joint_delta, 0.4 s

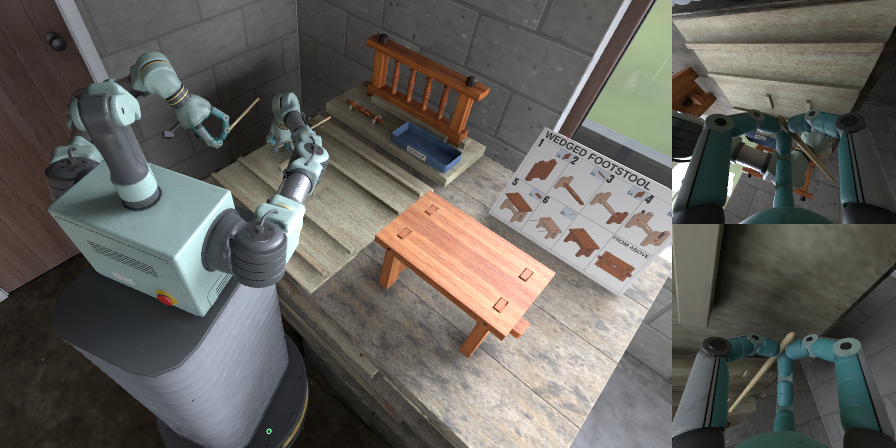R joints 74 -6 -76 41 -134 75 139, 682 92 830, 30 27 -91, 36 85 38, 5, tips 0 -14 132, 9 6 131, -6 5 132. L joints 73 46 -47 132 -123 112 139, 405 125 1037, 18 -46 -87, -2 88 -47, 8, tips 0 13 132, 10 -6 132, -10 -6 132. Torso joints 336. Base. Camera -303 -501 1790, 58 23 -78, 39 -92 2

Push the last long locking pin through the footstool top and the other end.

R541534493582500559527495t500503498i498498498m502497497 L500500500500500500500492t500496498i500503499m500503499 B500500500
